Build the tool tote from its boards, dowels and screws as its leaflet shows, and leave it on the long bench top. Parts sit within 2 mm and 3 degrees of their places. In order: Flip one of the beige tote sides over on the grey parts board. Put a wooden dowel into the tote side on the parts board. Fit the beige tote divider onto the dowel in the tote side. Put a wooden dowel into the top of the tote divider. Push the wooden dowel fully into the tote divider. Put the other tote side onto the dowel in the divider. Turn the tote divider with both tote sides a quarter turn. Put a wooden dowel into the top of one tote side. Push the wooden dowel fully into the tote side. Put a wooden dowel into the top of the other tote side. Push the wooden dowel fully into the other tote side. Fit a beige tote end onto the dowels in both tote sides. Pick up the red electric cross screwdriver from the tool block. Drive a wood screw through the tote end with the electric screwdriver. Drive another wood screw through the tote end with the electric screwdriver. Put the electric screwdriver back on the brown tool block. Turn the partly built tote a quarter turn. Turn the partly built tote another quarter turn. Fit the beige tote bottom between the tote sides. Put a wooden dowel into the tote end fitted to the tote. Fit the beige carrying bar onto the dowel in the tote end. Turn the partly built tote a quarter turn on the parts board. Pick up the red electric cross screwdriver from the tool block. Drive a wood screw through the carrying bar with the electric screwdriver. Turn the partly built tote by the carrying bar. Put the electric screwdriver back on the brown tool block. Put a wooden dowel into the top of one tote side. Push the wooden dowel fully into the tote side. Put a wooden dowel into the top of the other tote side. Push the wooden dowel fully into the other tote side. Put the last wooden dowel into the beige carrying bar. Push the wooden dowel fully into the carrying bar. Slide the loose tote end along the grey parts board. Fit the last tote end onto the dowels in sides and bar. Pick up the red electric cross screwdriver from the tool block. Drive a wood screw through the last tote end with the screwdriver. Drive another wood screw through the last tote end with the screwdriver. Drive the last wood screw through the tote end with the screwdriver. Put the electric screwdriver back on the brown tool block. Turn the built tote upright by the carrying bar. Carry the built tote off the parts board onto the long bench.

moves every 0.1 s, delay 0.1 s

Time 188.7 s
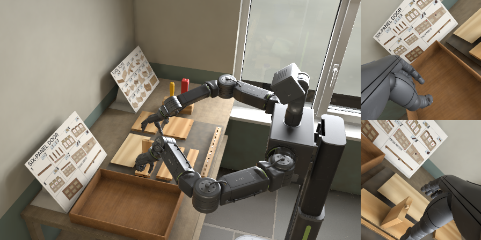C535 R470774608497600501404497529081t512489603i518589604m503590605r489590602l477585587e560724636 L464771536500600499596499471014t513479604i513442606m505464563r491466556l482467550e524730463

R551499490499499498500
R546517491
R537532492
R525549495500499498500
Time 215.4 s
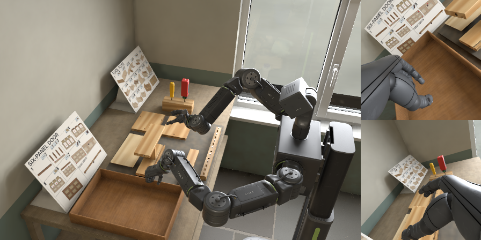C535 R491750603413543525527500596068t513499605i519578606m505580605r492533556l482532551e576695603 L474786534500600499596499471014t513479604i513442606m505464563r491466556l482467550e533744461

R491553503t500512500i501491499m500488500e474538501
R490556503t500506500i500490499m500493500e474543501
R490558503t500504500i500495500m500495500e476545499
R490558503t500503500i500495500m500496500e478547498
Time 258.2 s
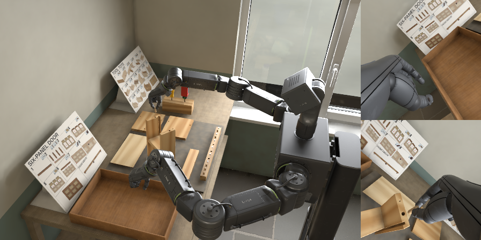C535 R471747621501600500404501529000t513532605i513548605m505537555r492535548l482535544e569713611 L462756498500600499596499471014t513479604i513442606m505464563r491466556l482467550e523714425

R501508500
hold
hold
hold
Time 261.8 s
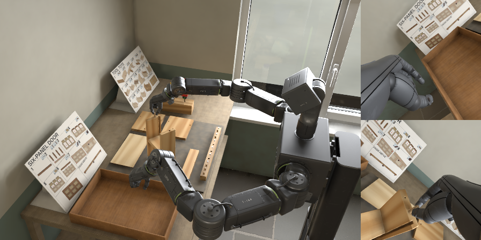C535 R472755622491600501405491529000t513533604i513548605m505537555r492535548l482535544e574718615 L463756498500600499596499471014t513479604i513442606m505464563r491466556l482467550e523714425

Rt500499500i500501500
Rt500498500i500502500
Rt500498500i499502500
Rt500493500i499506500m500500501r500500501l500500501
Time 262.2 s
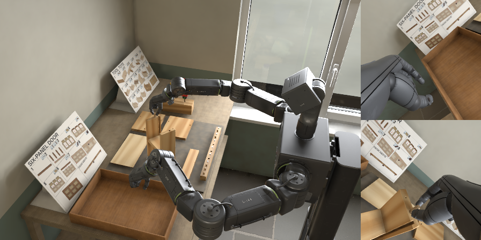C535 R472755622491600501405491529001t513530604i513551605m505537554r492535548l482535544e574718615 L463756498500600499596499471014t513479604i513442606m505464563r491466556l482467550e523714425

Rt500491500i499507500m500501503r500500503l500499503
Ri500505500m500500504
Rm500501503r500500503l501498504
Rm500498504
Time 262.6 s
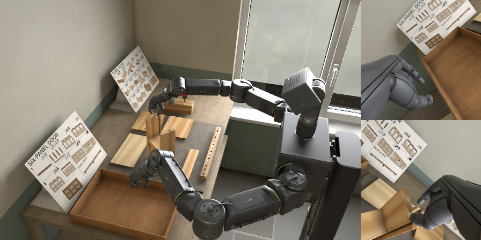C535 R472755622491600501405491529013t513522604i513557605m505538558r492535551l482534546e574718615 L463756498500600499596499471014t513479604i513442606m505464563r491466556l482467550e523714425

Rm500499503r500500502
Rm500499503l500500502
R502496500r500500501
R502493500r500499501
R503488499500500499500
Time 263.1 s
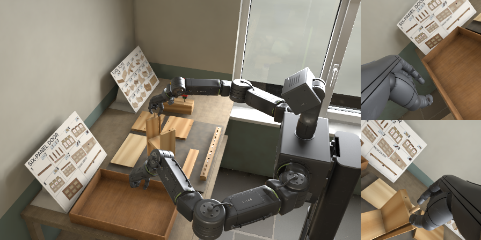C535 R472755622491600501405491529013t513521604i513558605m505536562r492535554l482533550e574718615 L463756498500600499596499471014t513479604i513442606m505464563r491466556l482467550e523714425

R505486498500500497500r500499501
R507487496500500496500
R510490495500500494500
R510495495499500494500r500500501
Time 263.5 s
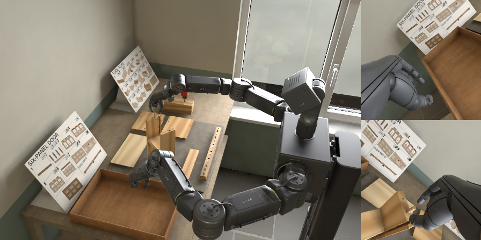C535 R473751621493600501405493529013t513521604i513558605m505536562r492534555l482533550e574716615 L463756498500600499596499471014t513479604i513442606m505464563r491466556l482467550e523714425

R509498496499500494500
R506500497
hold
hold
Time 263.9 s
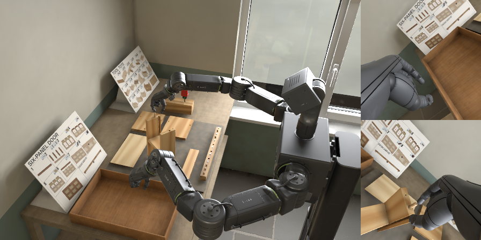C535 R475750620500600500404500529013t513521604i513558605m505536562r492534556l482533550e573714615 L463756498500600499596499471014t513479604i513442606m505464563r491466556l482467550e523714425

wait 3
R502500499
R502502499
R503504499
R502505499
R502505499
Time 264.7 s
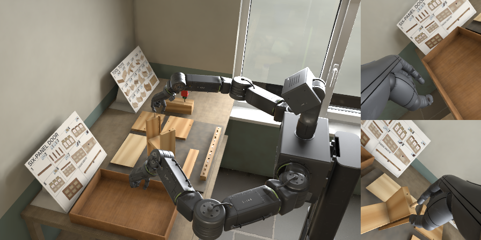C535 R476751620500600500404500529013t513521604i513558605m505536562r492534556l482533550e574715615 L463756498500600499596499471014t513479604i513442606m505464563r491466556l482467550e523714425

R502506499
R502507499
R501508500
R501509500
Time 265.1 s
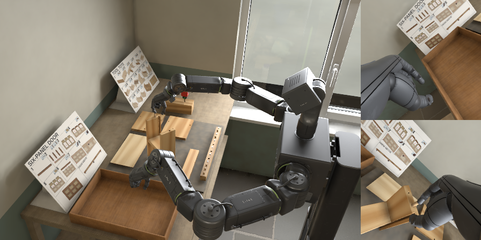C535 R476752619500600500404500529013t513521604i513558605m505536562r492534556l482533550e574716616 L463756498500600499596500471014t513479604i513442606m505464563r491466556l482467550e523714425

R501510500
R502511500
R502511500
R502512500
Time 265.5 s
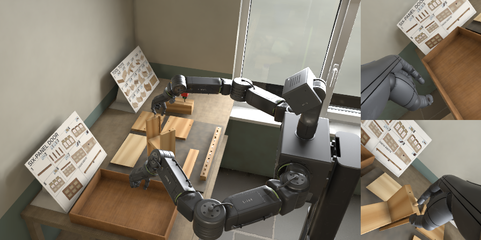C535 R476754619499600501404499529013t513521604i513557605m505536562r492534556l482533550e574716616 L463756498500600499596500471014t513479604i513442606m505464563r491466556l482467550e523714425

R501513500
R501514500
R501514500
R502515501i500501501
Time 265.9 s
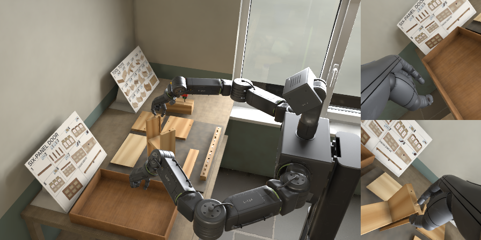C535 R476755619499600501404498529013t513521604i512557605m505536562r492534556l482533550e574717616 L463756498500600499596500471014t513479604i513442606m505464563r491466556l482467550e523714425

R502516501
R502518501
R502519501i500502501
R499501502500500500500
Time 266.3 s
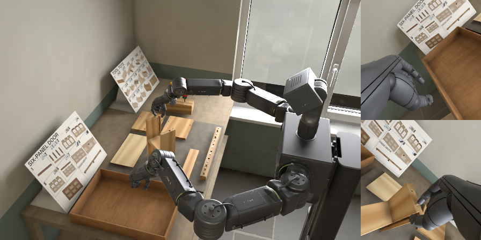C535 R476756619497600501404497529013t513521604i512557605m505536562r492534556l482533550e574718616 L463755497500600500596500471014t513479604i513442606m505464563r491466556l482467550e522714425

R500501501499500498500
hold
R502502500i500503501
Ri500505501
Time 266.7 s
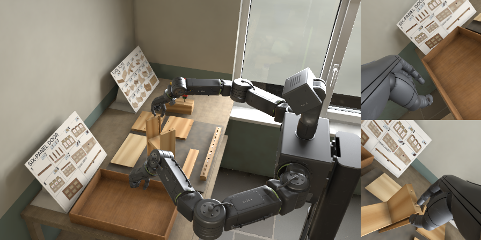C535 R475756620497600501404497529012t513521604i513555605m505536562r492534556l482533550e574718616 L463756498500600499596499471014t513479604i513442606m505464563r491466556l482467550e522714425

hold
Ri500505501
hold
R502500500500500498500
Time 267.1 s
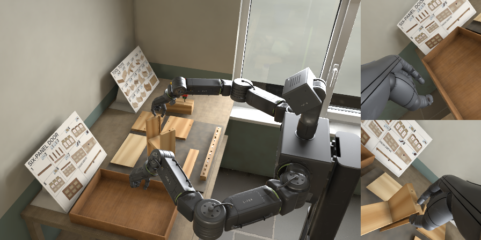C535 R476756619498600500404498529013t513521604i513557605m505536562r492534556l482533550e574717616 L463756498500600499596500471014t513479604i513442606m505464563r491466556l482467550e523714425

R502496500
R502490500
R501482500i500501500
R502478499i500498499
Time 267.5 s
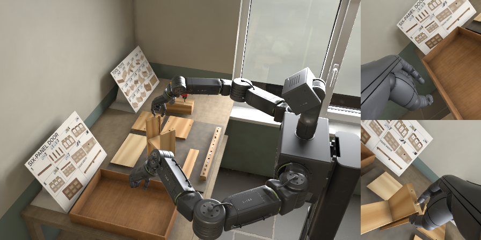C535 R476755620500600500404500529015t513521604i513561606m505536562r492534556l482533550e574717616 L463756498500600499596499471014t513479604i513442606m505464563r491466556l482467550e523714425

R502480499i500497499
R502486499
R501492499
hold
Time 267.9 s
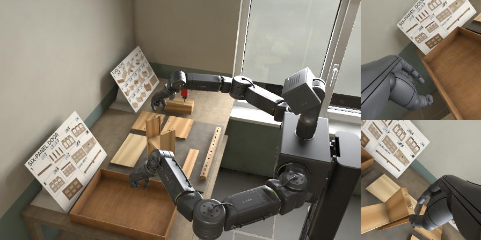C535 R476749620500600500404500529014t513521604i513558605m505536562r492534556l482533550e574714615 L463756498500600499596500471014t513479604i513442606m505464563r491466556l482467550e523714425

hold
hold
hold
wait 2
B500501500
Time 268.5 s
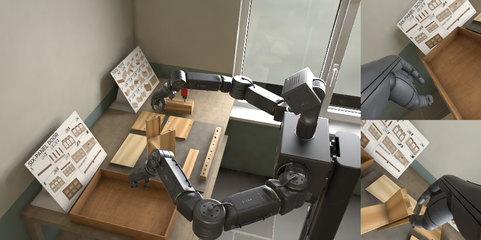C535 R476748620500600500404500529014t513521604i513558605m505536562r492534556l482533550e573713615 L463756498500600499596499471014t513479604i513442606m505464563r491466556l482467550e523714425

hold
B500501500
B499502500
B499503500
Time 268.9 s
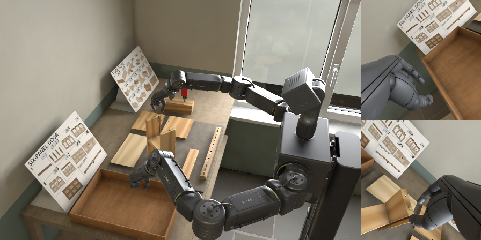C535 R476748619500600500404500529014t513521604i513558605m505536562r492534556l482533550e573713615 L463756498500600499596499471014t513479604i513442606m505464563r491466556l482467550e523714424

B499504500
B499505500
B499506500
B499506500
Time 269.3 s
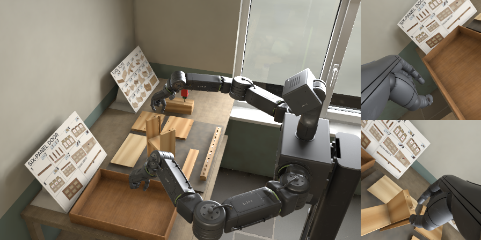C535 R476748617500600500404500529014t513521604i513558605m505536562r492534556l482533550e573713613 L463756496500600499596499471014t513479604i513442606m505464563r491466556l482467550e522714423

B499507500
B498508500
B498509500
B498509500
